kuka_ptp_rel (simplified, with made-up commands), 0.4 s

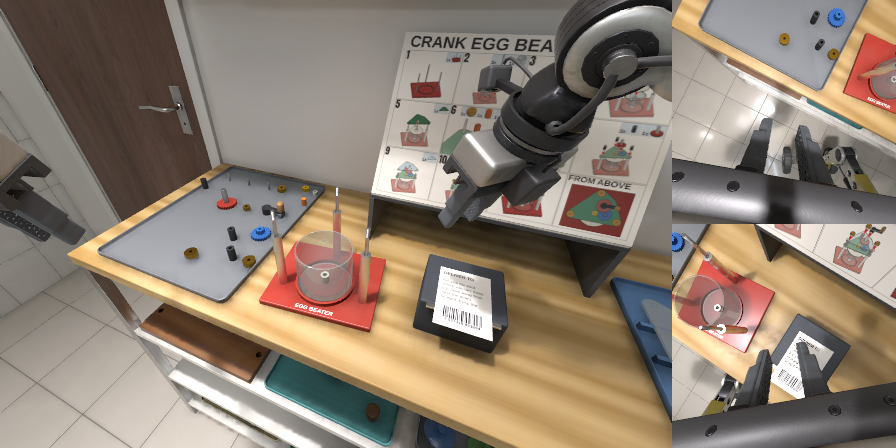R joints 122 53 -103 120 -82 77 45, 426 -170 207, 34 13 -93, 36 -93 0, 28. L joints 103 78 -74 125 -83 97 39, 376 299 228, 33 -6 -94, -17 -99 0, 27. Torso joints 382. Base. Camera 127 -2 419, 80 -2 -60, -2 -100 0

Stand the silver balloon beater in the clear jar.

R: PTP_REL {A1 3.20, A2 15.34, A3 -2.79, A4 0.72, A5 0.11, A6 6.18, A7 -9.21}
L: PTP_REL {A1 0.10, A2 -0.12, A3 0.05, A4 -0.12, A5 0.08, A6 0.14, A7 0.01}
SET_torso({t1 -0.9})
